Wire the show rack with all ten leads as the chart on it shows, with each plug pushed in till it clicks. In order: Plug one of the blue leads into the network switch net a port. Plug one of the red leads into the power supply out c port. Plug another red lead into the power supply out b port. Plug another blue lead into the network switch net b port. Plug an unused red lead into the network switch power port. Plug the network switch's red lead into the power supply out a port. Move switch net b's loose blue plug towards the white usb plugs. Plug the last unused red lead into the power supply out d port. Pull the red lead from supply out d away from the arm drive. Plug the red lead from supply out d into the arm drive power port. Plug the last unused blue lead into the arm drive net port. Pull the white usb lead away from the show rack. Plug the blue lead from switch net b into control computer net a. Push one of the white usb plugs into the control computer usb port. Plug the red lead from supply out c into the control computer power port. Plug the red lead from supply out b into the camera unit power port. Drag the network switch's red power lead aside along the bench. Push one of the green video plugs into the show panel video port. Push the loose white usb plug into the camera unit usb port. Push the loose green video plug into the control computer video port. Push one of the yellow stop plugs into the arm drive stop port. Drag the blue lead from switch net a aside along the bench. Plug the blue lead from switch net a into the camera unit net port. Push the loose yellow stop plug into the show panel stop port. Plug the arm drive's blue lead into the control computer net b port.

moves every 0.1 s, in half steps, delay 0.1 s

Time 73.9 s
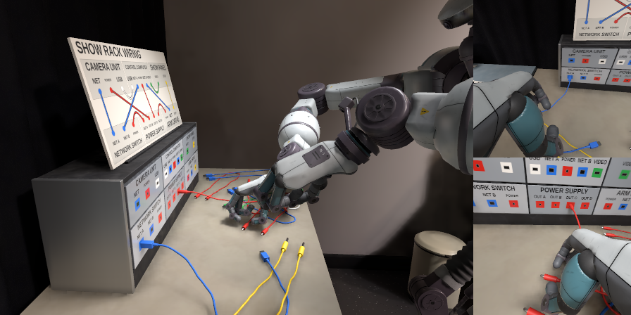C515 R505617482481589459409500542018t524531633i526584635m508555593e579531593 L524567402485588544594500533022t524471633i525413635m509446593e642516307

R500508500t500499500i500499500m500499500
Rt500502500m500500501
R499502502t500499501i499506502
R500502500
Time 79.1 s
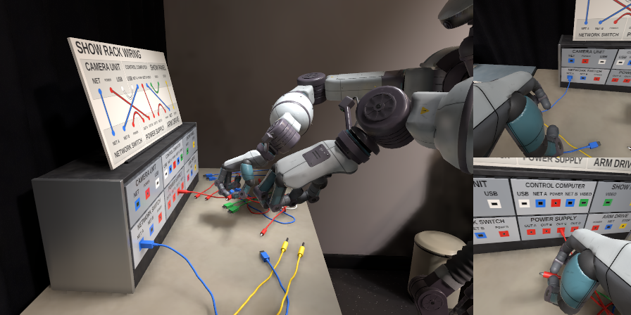C515 R491597486473589463418500558000t524543633i527568636m509556578e577520592 L524567402485588544594500533022t524471633i525413635m509446593e642516307

R442482505503578502500t501506497i501495497m500500501e449512393
R442494505504578501500t501507497i501494497e451518382
R438500504504578501500t501508497i501493496e455524370
R438510502504578501500t502509496i502492495e463530363
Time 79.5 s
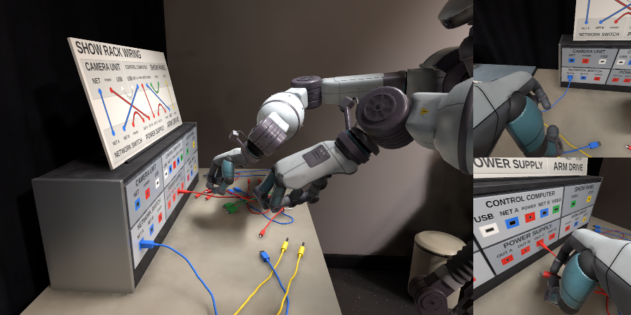C515 R478594489457589483462499593000t524543633i527568636m509556579e567522572 L524567402485588544594500533022t524471633i525413635m509446593e642516307

R440514498504572501500i502491495e471530360
R447522499504552501500t502509496e481528383
R456518501504530501500
R468518505
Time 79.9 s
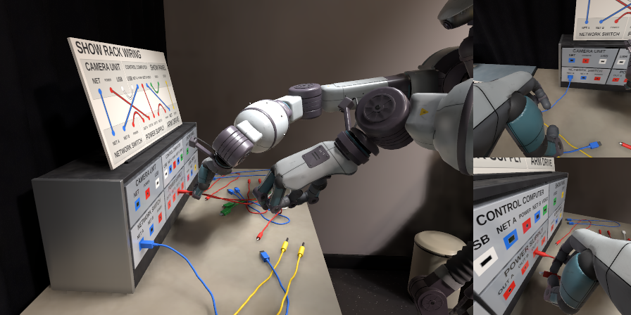C515 R466597490455589505506497600000t525544633i528568636m509556579e561528545 L523568402485588544594499533022t524471633i525413635m509446593e642516307

R478510503502504501500
R488508503t501508496i501492495
R493504499t501507497i501493496m500500499
Rt501504498i501496498
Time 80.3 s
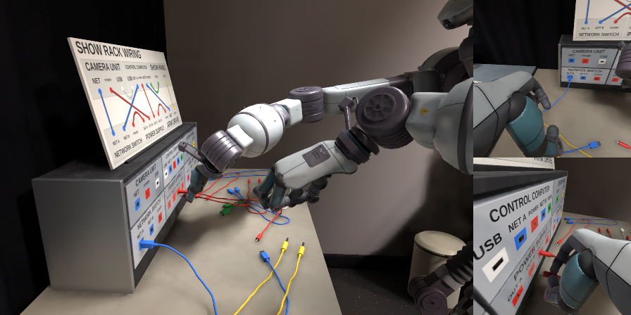C515 R462599491455589507509496600000t525544633i527568636m509556579e561530538 L524567402485588544594500533022t524471633i525413635m509446593e642516307

Ri501496498
hold
hold
hold
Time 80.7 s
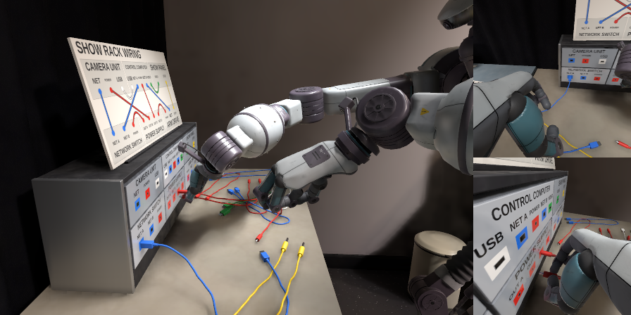C515 R461599490455589507509496600000t525543633i528568636m509556578e561531537 L524567402485588544594500533022t524471633i525413635m509446593e642516307

hold
hold
hold
hold
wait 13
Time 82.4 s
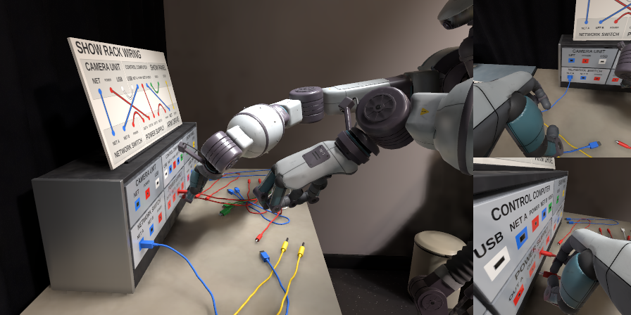C515 R461599490455589507509496600000t525543633i528568636m509556578e561531537 L524567402485588544594500533022t524471633i525413635m509446593e642516307

hold
hold
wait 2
R499500502498500499500
R498502503494500498500
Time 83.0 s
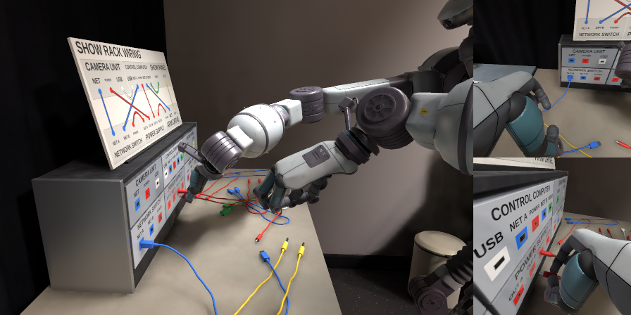C515 R461599490455589507509496600000t525543633i528568636m509556578e561531537 L524567402485588544594500533022t524471633i525413635m509446593e642516307

R493502505489502494500
R492502507486502492500
R492500507486502492500
R492502507486500492500
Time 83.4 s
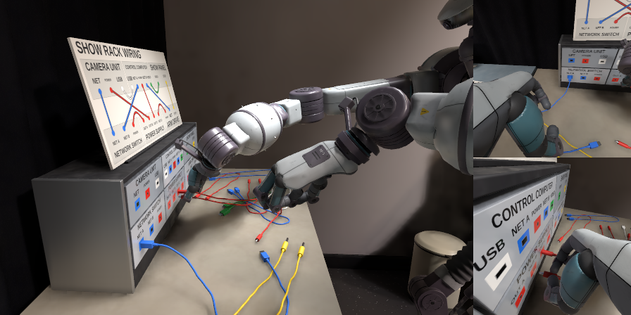C515 R460599491458591502510503599000t525543633i528568636m509556578e561531539 L524567402485588544594500533022t524471633i525413635m509446593e642516307

R489502507486500492500
R490502510489502491500
R491502505492502494500
R492500501
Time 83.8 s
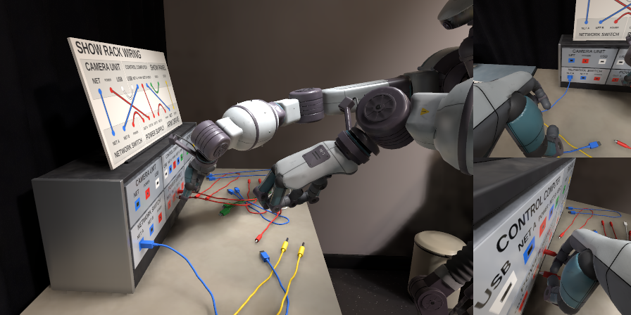C515 R458600492465593493512512599000t525543633i528568636m509556578e561532540 L524567402485588544594500533022t524471633i525413635m509446593e642516307

R493500499
R492498501
R494500501500502500500
R496500499
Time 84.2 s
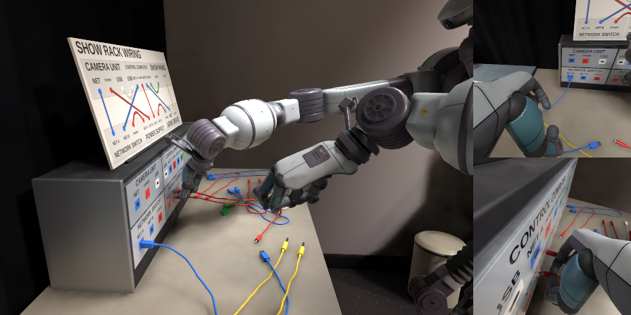C515 R457600492465593492512513598000t525543633i528568636m509556578e561532538 L524567402485588544594500533022t524471633i525413635m509446593e642516307

Rt502505498i501495497
Rt502506498i501494497m500500501
R497500500t502507497i501493496
Rt502508497i501492496
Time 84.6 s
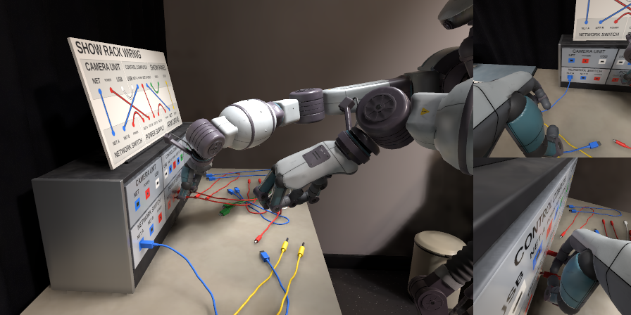C515 R457600492465593492513513598000t525543633i528568636m509556578e561532538 L524567402485588544594500533022t524471633i525413635m509446593e642516307

Rt502509496i501491495
hold
hold
hold
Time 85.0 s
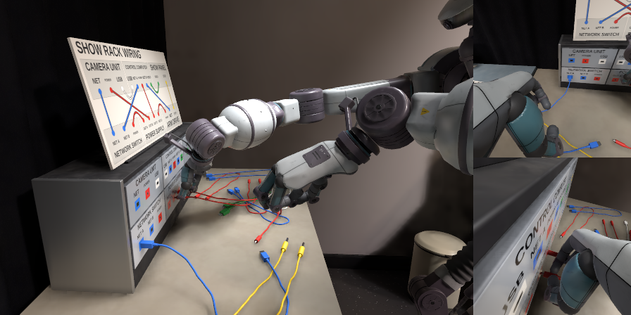C515 R457600492465593492513513598000t525543633i527568636m509556579e561532538 L524567402485588545594500533022t524471633i525413635m509446593e642516307

hold
R497500500500502500500t503513494i503488492
Rt504521489i505480487m500500501
R497502500500504500500t505525485i506476482
R496500499500508500500
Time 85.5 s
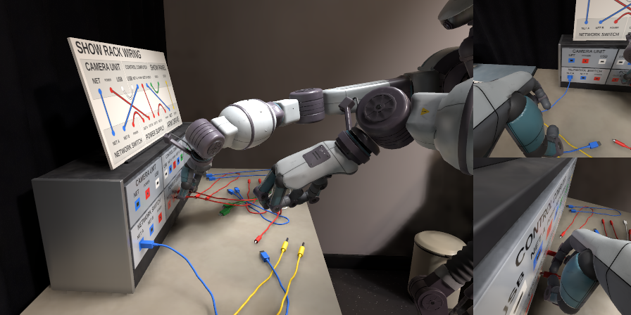C515 R456600492465593492513513598000t524544633i528568636m508555579e561532537 L524567402485588544594500533022t524471633i525413635m509446593e642516307

R493502499500510500500t505527485i506475482m500500499e499494476
R489502501
R485500503500504500500
R483502505
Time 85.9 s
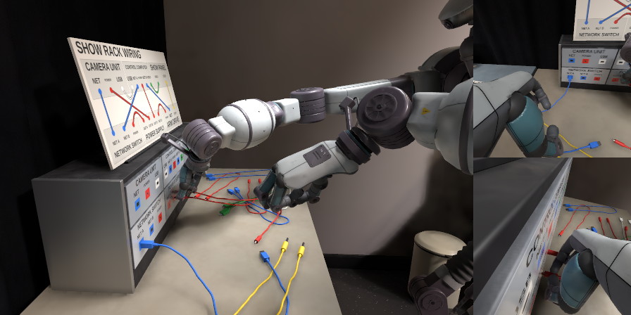C515 R456600492464593494518513597000t524545633i527568636m509556579e561531534 L524567402485588544594500533022t524471633i525413635m509446593e642516307

R481502505
R481502505
R481502505t505526484i506474481
R481500505
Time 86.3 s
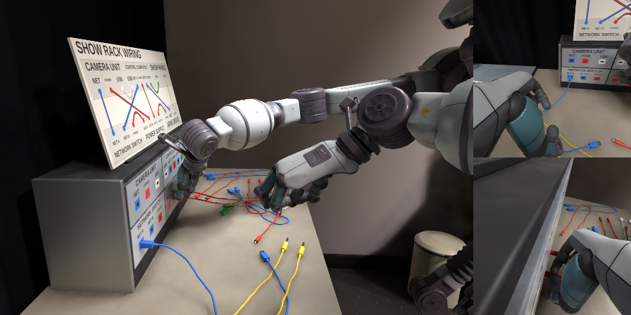C515 R454600492465593494519513597000t522545633i527569637m509555579e560531531 L524567402485588544594500533022t524471633i525413635m509446593e642516307

R478502505
hold
R497504500
R499502502
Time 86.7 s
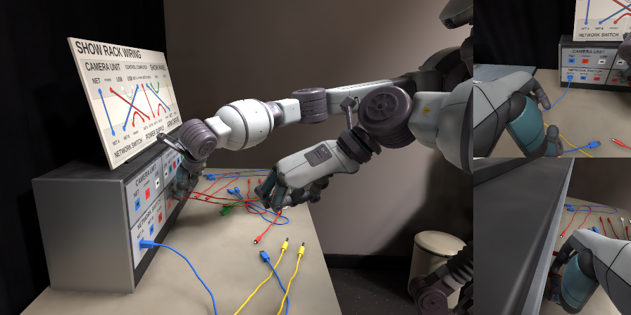C515 R453600492464593494519513597000t520546633i527569637m509555579e560531529 L524567402485588545594500533022t524471633i525413635m509446593e642516307

R496502502
hold
hold
hold
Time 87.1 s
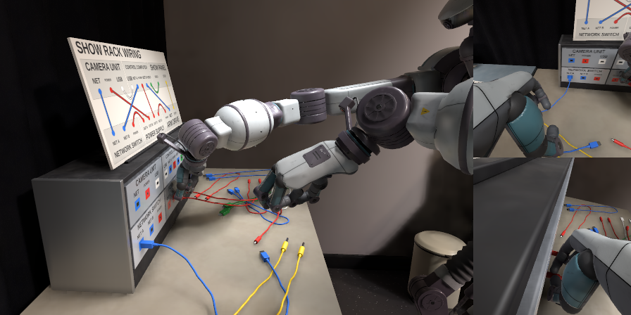C515 R453600492464593494519513597000t520545633i527569637m509555579e560531530 L524567402485588545594500533022t524471633i525413635m509446593e642516307

R497502500
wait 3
R500500500
hold
hold
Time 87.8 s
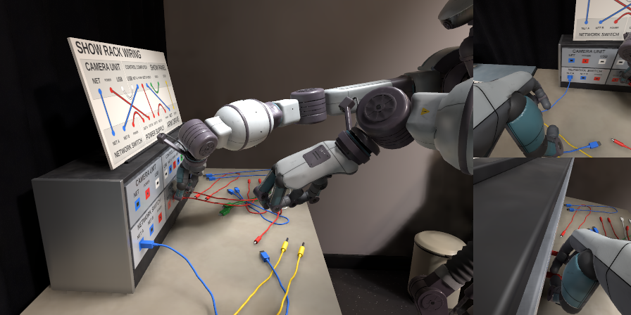C515 R453600492464593494519513597000t520545633i527569637m509555579e560531531 L524567402485588545594500533022t524471633i525413635m509446593e642516307

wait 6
Rt504516491i503483489 Lt500503500i499497500
Rt501503499i501497499 Lt500506502i499494502
Rt500499500i499500500 Lt499509508i498491508
Ri499501500 Lt497510513i497490513
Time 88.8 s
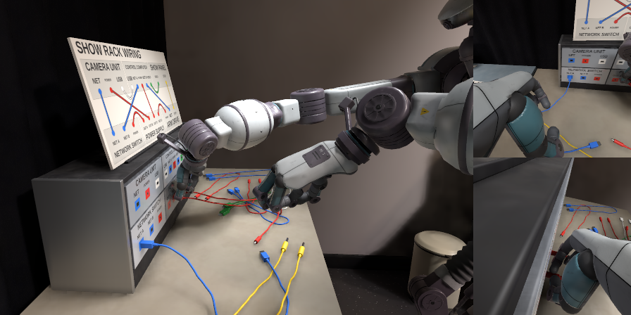C515 R454600492464593494519513597000t521545633i528569637m509555579e560531531 L524567402485588544594500533028t524475635i524408636m509446593e642516307

Rt500499500i499501500 Lt498509515i498490516
Rt500499500i500501500 Lt501508512i499496511
Rt500495500i500504500 Lt501504507i500497506
Rt502491500i499510498m500499506
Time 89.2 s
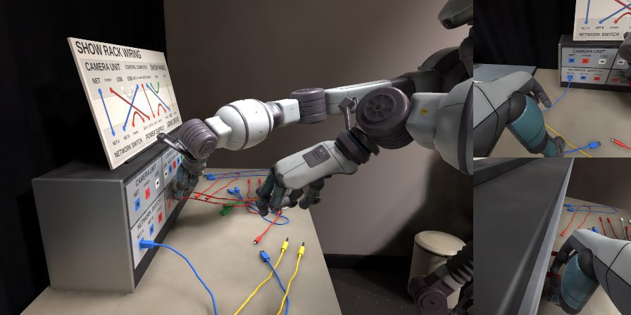C515 R453600492464593494519513597000t520544633i527571637m509555579e560531531 L524567402485588544594500533045t522487652i522397654m509446593e642516307

Rt503494500m500500507
Rt503498500i499504499m500500507 Lt500501500
Rt502502500m500500507 Lt499501500
Rt501503500i500499500m500500506
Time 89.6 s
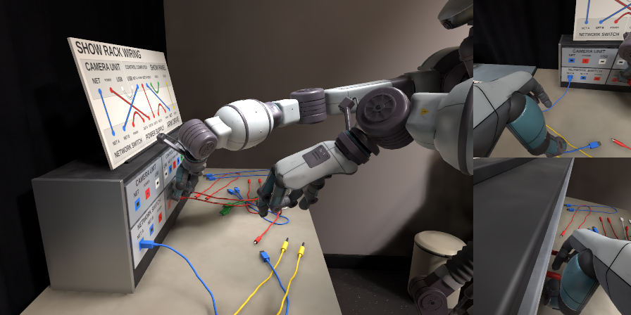C515 R453600492465593494519513597009t523537633i526578635m509555586e560531530 L524567402485588545594500533047t522488653i522396655m509446593e642516307

Ri500499500m500499506
Ri500499500m500500503
Rt500498500i500501500 L499500504
R500498503t500498500 L499500514
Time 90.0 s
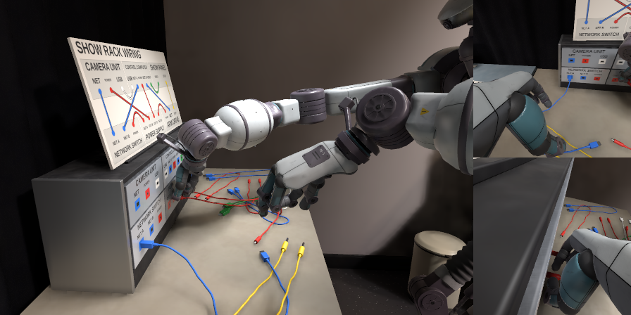C515 R453600492464593494519513597006t524540633i526577635m509554592e560531530 L524567402485588545594500533047t521488654i522396655m509446593e642516307

R503492502 L495498532
R509482502 L491496557
R518468504502496501500t500498500i499503500 L487496581
R533448516503492502500t500494500i499506500 L483496602
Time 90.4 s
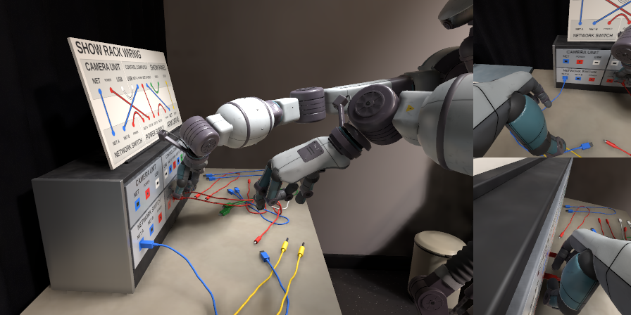C515 R455597492464593494519513597008t524538633i526578635m509554592e560530532 L522567411485588545594500533047t521488654i522396655m509446593e636518309

R546432532505488504500t500491502i499508500 L482496616e393524545
R555428556505482504500t500493501 L483496622e386522557
R557434576506480502500t500496500e524458631 L483500622e386520563
R554442589508480503500e532460633 L481508620e390524571
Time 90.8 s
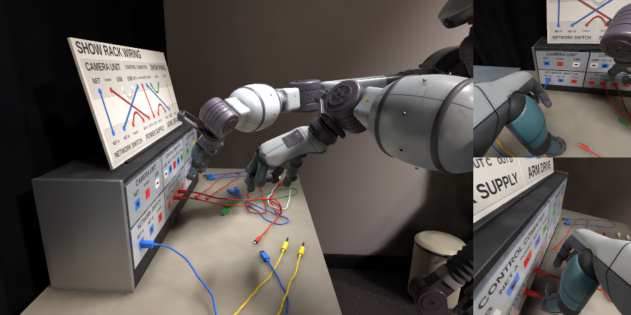C515 R465583500461592494508509599021t524530634i525586635m509554592e562524552 L519566435485588545594499533047t521488654i522396655m509446593e614523318

R550442591506480505500e541462629 L481512620e394526579
R549444593505480504500e550466627 L482518619e400528584
R551446594505480504500e557468622 L482524616500502500500e408528590
R551446597506478505500e565468618 L482528616500504500500e416526589
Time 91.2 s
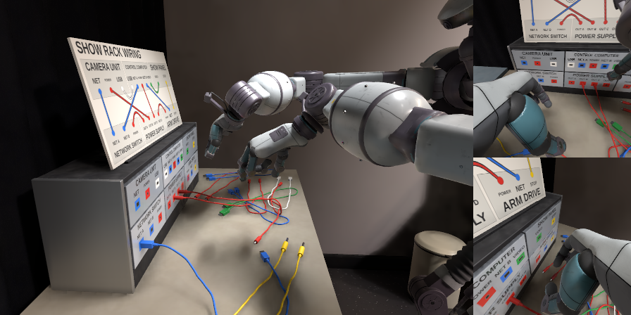C515 R476571520458591492492505600021t524529634i525587635m509554592e570516580 L514569461485588545594499533047t521488654i522396655m509446593e591528335

R552446595505480507500e571470613 L482528616499506502500e424526593
R551444594505482507500e579472606 L482526616499506502500e431526593
R551446594503484505500e581474597 L483530614500506500500e439526597
R549448593e581476587 L483536614500506500500e444528596
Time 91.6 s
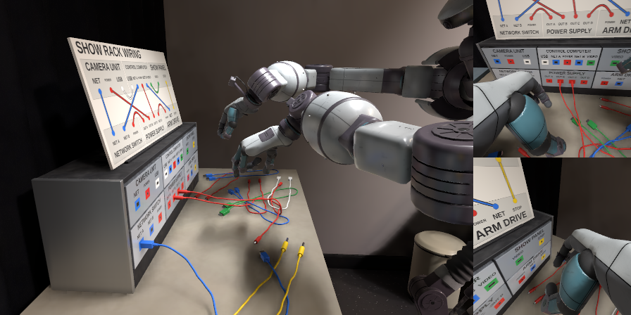C515 R487558540455589490478500598021t524529634i525587635m509554592e586510604 L511575486487589545596499529047t521488654i522396655m509446593e574533355

R549446593500496500500e578478575 L482538613500506503500e451528597
R548444591e579480568 L481542610500506503500e459530597
R548446591e580482563 L483546609502506501500e465530595
R549448590e579486558 L484552607502508501500e472532593
